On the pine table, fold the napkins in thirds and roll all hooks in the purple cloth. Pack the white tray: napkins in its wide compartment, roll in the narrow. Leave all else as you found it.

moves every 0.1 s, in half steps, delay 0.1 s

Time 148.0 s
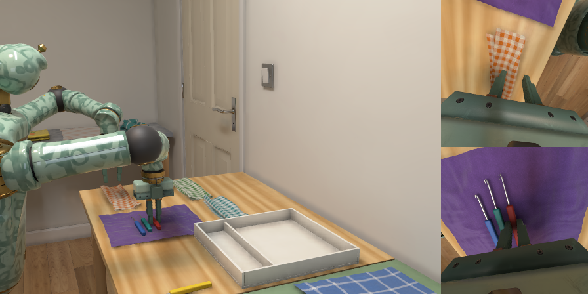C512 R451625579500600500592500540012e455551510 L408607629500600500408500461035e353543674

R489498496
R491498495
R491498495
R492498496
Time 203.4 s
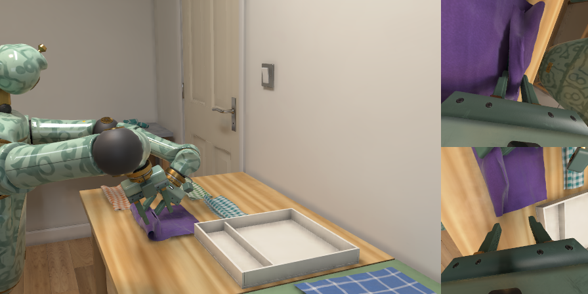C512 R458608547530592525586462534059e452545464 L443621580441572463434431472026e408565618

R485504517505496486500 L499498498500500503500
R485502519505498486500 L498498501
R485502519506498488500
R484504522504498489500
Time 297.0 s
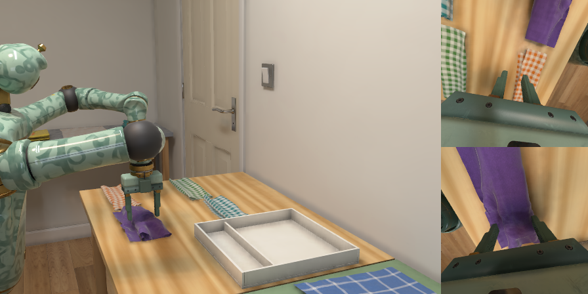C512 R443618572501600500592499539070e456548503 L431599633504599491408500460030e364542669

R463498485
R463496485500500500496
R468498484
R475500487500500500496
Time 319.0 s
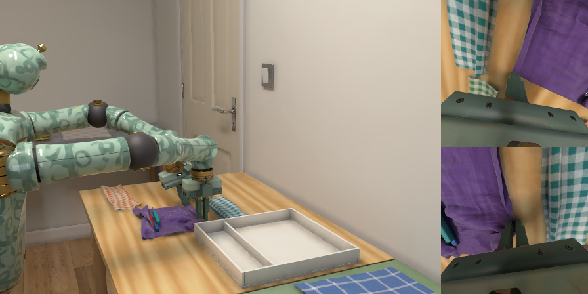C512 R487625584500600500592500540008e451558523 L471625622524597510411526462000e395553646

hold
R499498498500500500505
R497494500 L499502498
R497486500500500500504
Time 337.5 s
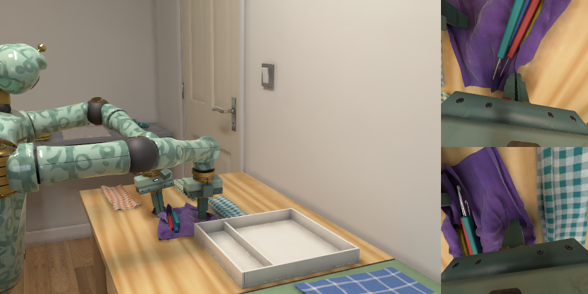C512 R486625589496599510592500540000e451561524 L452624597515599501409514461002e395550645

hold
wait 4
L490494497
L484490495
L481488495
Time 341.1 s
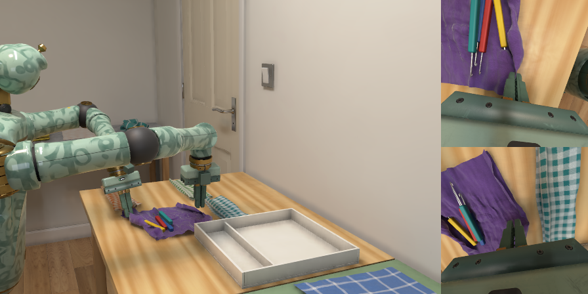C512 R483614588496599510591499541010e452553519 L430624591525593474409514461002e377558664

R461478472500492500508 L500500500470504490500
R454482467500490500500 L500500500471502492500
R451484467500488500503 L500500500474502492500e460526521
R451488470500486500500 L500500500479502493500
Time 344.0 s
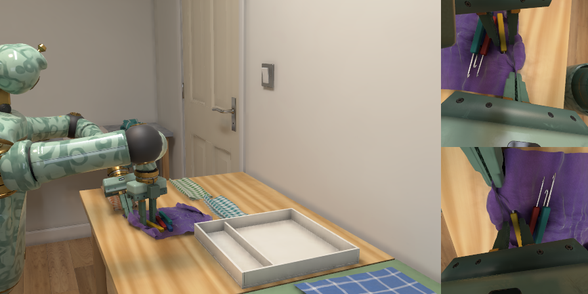C512 R447624577499600500575500566021e456551508 L430624591531580449409511461002e365567671

hold
R497500500499500498496
hold
R500498500500498500496
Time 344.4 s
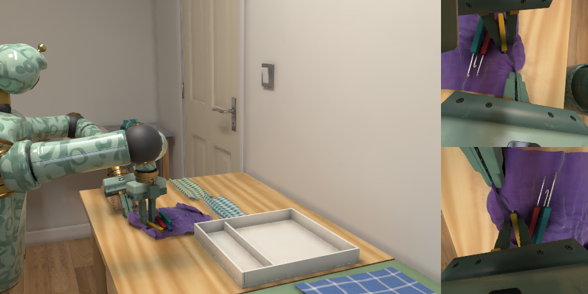C512 R446624577499600500575501566017e455551508 L430624591531580449409511461002e365567671

R500498500
R500498500500500497497
hold
R497500500500500500497
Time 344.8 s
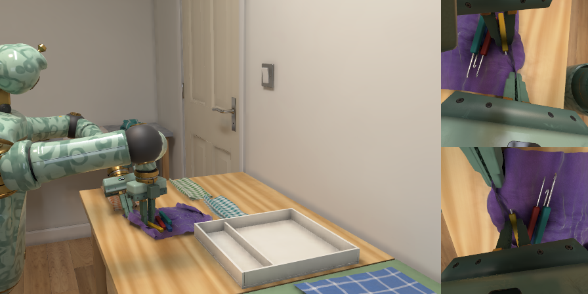C512 R447624577500600500575500566013e455551508 L430624591531580449409511461002e365567671

R499500498500500500497
hold
R500500500499498498497
hold
hold
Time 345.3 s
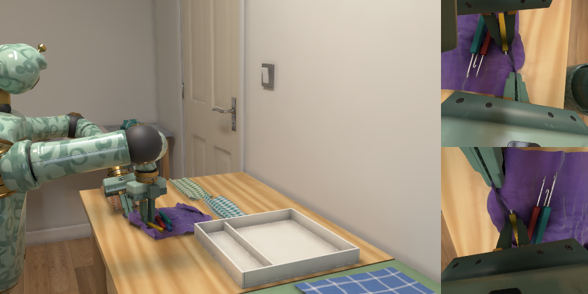C512 R447624577499600500575501567012e455551508 L430624591531580449409511461002e365567671

R499488498502502499500
R500476500502504499500
R501472502500506500500
R501474502500508500500
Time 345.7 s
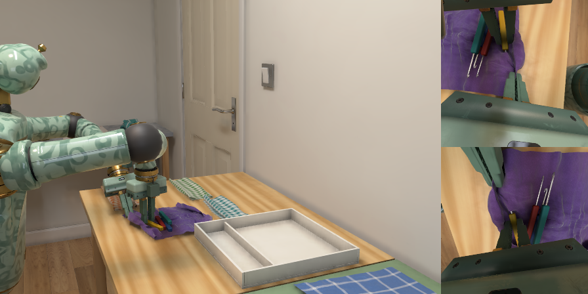C512 R447621577500600500576500565012e455549508 L430624591531580449409511461002e365567671

R504480502500508500500
R506486501500508500500
R505494504500512500500
R508496507500516500500
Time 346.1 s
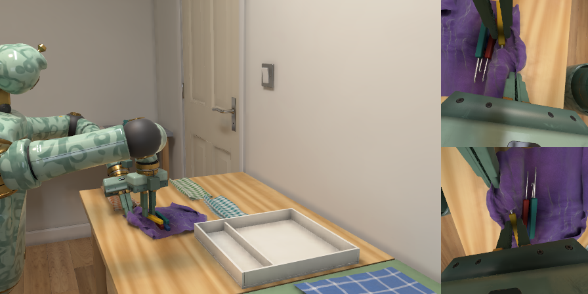C512 R448618577500600500580500560012e455547508 L430624591531580449409511461002e365567671

R511498511500518500500
R514498515500520500500
R514498515502522499500
R514498515502520499500
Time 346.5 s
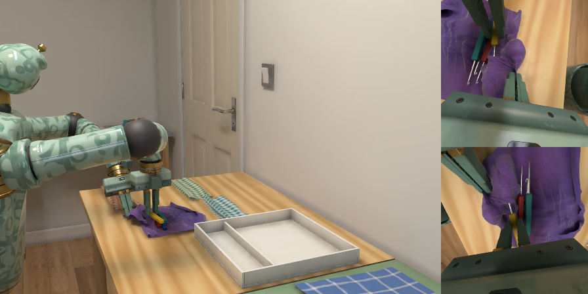C512 R450618580499600500587501549012e455548510 L430624591531580449409511461002e365567671

R511498511500516500500
R509498508500510500500
R506500505502506499500
hold
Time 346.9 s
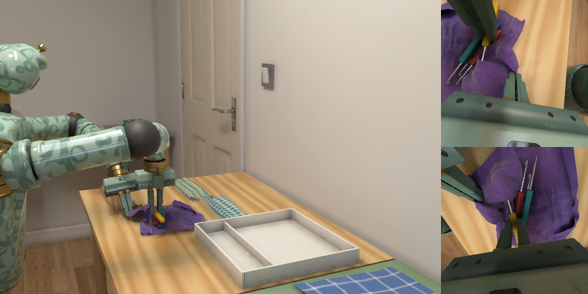C512 R452618582499600500592501540012e454549512 L430624591531580449409511461002e365567671

R503502500
R503504500
hold
hold
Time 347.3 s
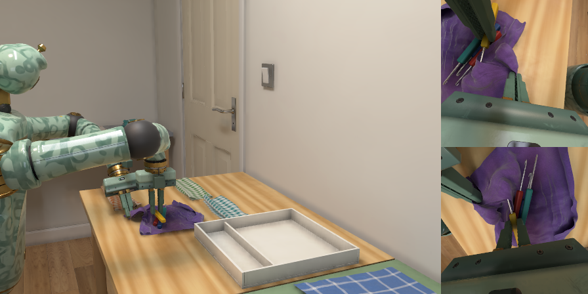C512 R453618582500600500592500540012e454549512 L430624591531580449409511460002e365567671

hold
R500502500
hold
hold
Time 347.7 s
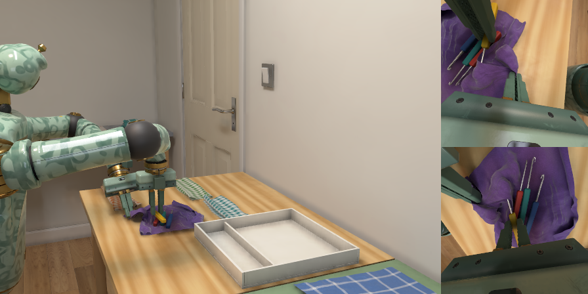C512 R453619582499600500592500539012e454549512 L430624591531580449409511460002e365567671

hold
hold
hold
hold
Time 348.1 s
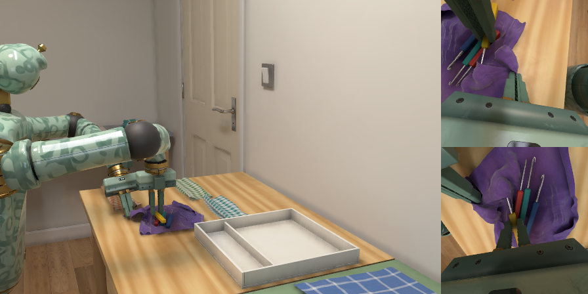C512 R453619582499600500592500539012e454549512 L430624591531580449409511461002e365567671

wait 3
R500498497
R498498494
R497496492
R495496491
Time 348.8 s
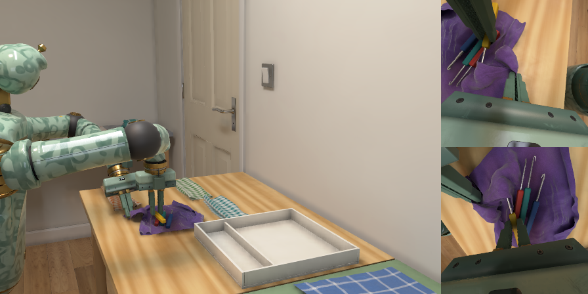C512 R452619581500600500592500539012e454549511 L430624591531580449409511461002e365567671

R495496491
R499498488
R503498488
R503498488
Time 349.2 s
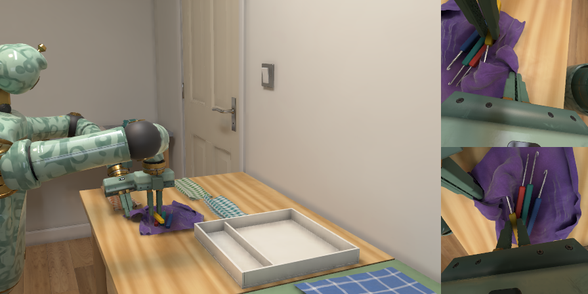C512 R452618579500600500592500539012e455549509 L430624591531580449409511461002e365567671

R504498489
R504500489
R503500488
R503498488
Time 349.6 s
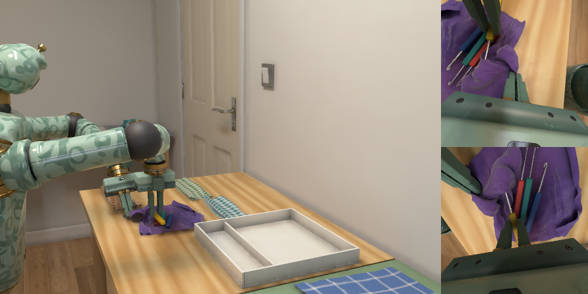C512 R453619577500600501592500539012e456549506 L430624591531580449409511461002e365567671

R504498489
R504498489
R503498488
R503498488
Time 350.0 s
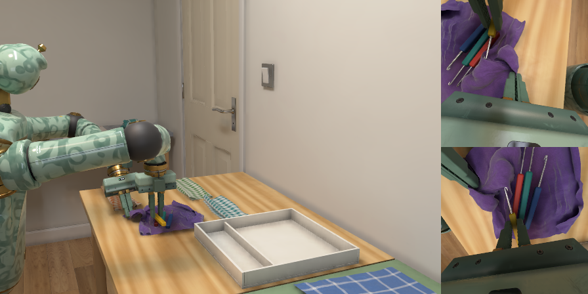C512 R454618575500600501592500539012e456548504 L430624591531580449409511461002e365567671

hold
R500500497
hold
hold
R509496508500508500500
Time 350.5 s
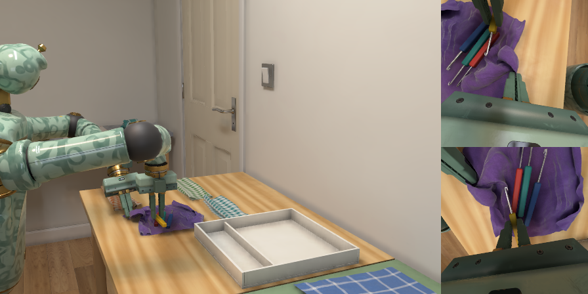C512 R454618573500600501592500539012e456548503 L430624591531580449409510461002e365567671

R519492518499514498500
R523492523497516500500
R522494521500518500500
R520498520500518500500
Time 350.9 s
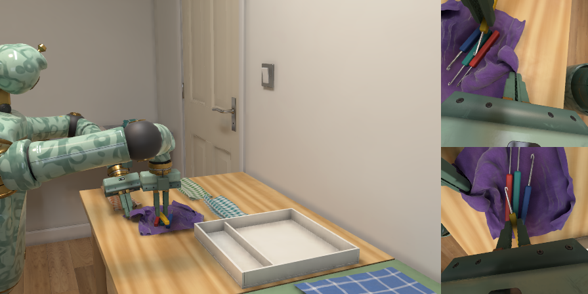C512 R458617577500600499595500530012e455548507 L430624591531580449409510461002e365567671

R520498520500516500500
R519498521500514500500
R520498520502514499500
R520502520502516499500
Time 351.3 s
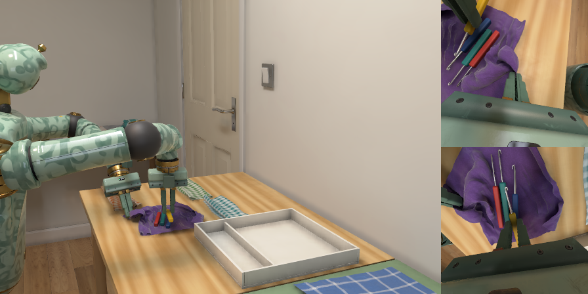C512 R463617581499600500598501519012e454549512 L430624591531580449409510461002e365567671

R520506520500516500500
R519510521500516500500
R518512519499514498500
R514514515499512498500
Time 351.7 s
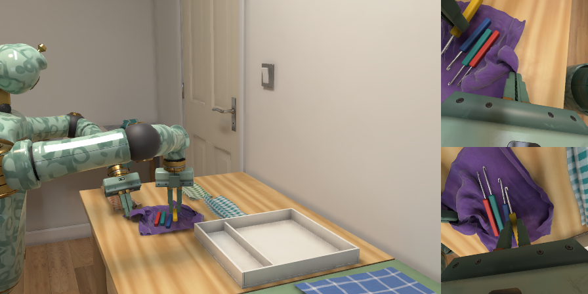C512 R467619586499600500600501507012e453552517 L430624591531580449409510461002e365567671

R510514510502508499500
R504512505502504499500
R500510500
R499510498
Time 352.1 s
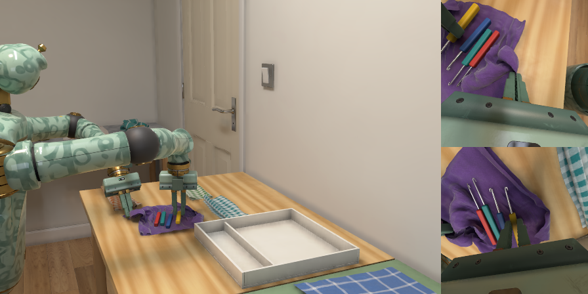C512 R469622588500600500600500502012e452554519 L430624591531580449409510461002e365567671

R500510500
R500508500
R500508500
hold
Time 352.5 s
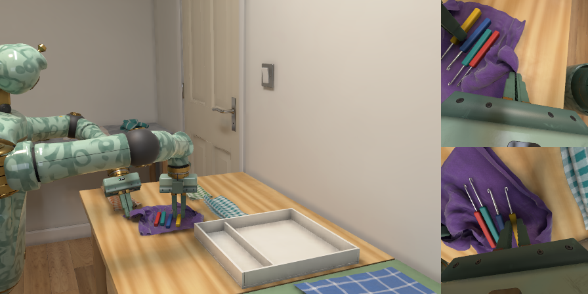C512 R469624588500600500600500502012e452555519 L430624591531580449409510461002e365567671

R499504498
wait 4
R499502498
R499500498
R502500499
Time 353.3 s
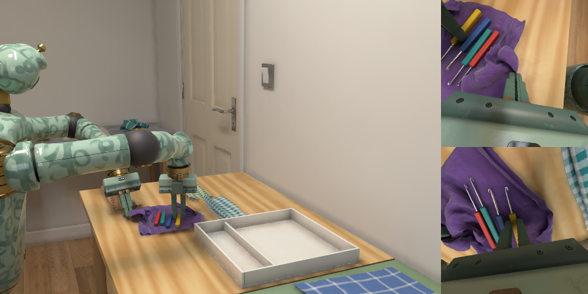C512 R469624588500600500600500502012e452555519 L430624591531580449409510461002e365567671

hold
hold
hold
hold
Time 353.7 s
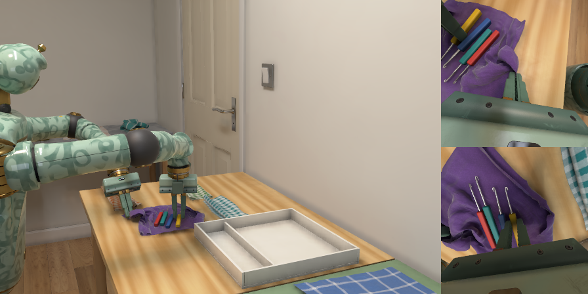C512 R469624588500600500600500502012e452555519 L430624591531580449409510461002e365567671

hold
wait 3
L498500501
L494500502504498502500
L488500504506498505500
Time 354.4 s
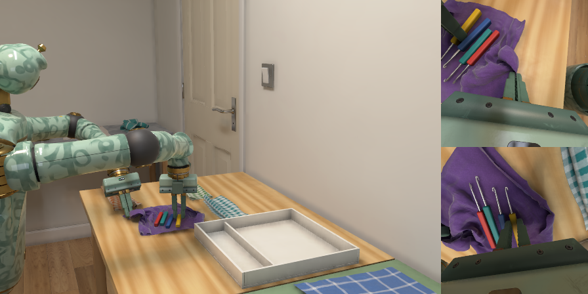C512 R469624588500600500600500502012e452555519 L430624591531581449409510461002e365566671

L487498503506500505500
L487498503506500505500
L488498504508500504500
L486500505508500504500
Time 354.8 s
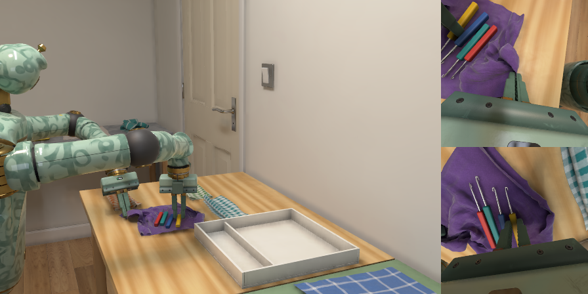C512 R469624588500600500600500502012e452555519 L427624592528584454409509460002e365564671

L485500504506500505500
L487498503506500505500
L488498504506498505500
L488500504506498505500
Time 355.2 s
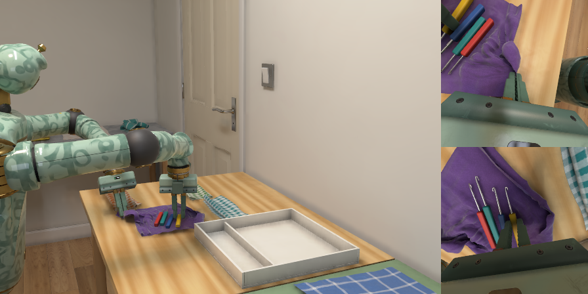C512 R469624588500600500600500502012e452555519 L424624593526587458408508461002e366563671

L488500504508500504500
L487498503508500504500
L485498504506500505500
L486498505506500505500
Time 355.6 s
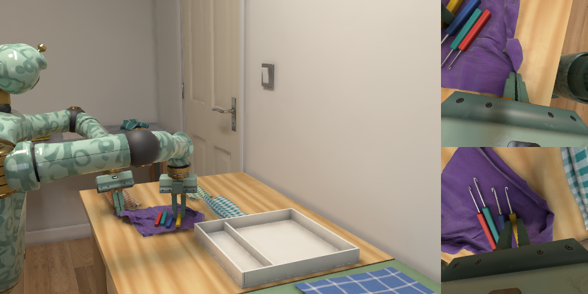C512 R469624588500600500600500502012e452555519 L422624594523590463409507460002e367561670

L488500504508500507500
L487500503508500507500
L485500504506500505500
L485498504508500504500
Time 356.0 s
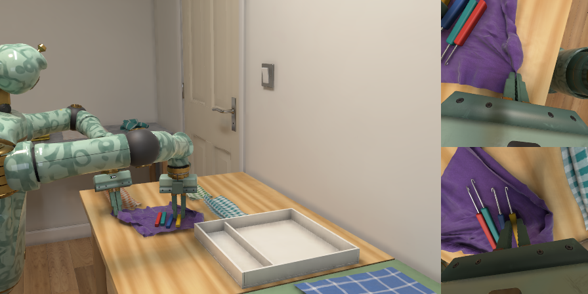C512 R469624588500600500600500502012e452555519 L419624595519593468408506460002e368559670

L500498500500500500500
hold
R500500500 L502500499
hold
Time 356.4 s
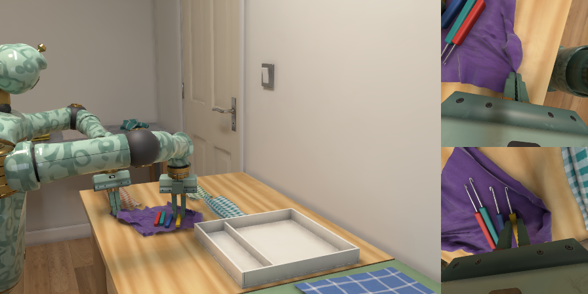C512 R469624588500600500600500502012e452555519 L419624595519593468408506460002e368559670

hold
hold
hold
hold
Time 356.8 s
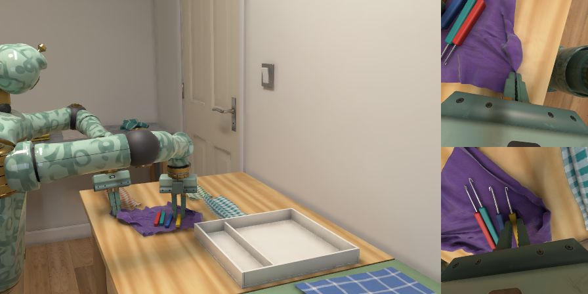C512 R469624588500600500600500502012e452555519 L419624595519593468408506460002e368559670

hold
hold
R500500500500500500506
hold
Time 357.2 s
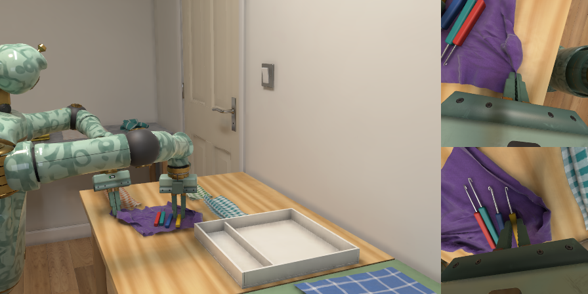C512 R469624588500600500600500502012e452555519 L419624595519593468408506460002e368559670

hold
R499494498
R499486498
R499482498
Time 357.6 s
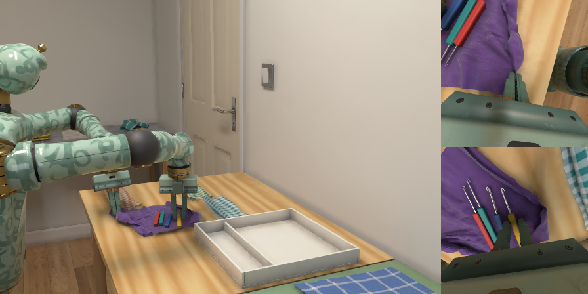C512 R469623587500600500600500502018e452555519 L419624595519593468408505460002e368559670

R497482500500500500496
R503486498502504499500
R508492494502508496496
R516498488504514492500
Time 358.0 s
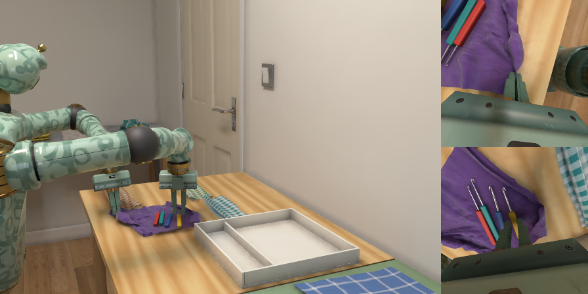C512 R470620587501600501600499500010e453553518 L419624595519593468408505460002e368559670

R522500486504518489497
R523500484505518491500
R522500486505516491497
R515504491504510495500
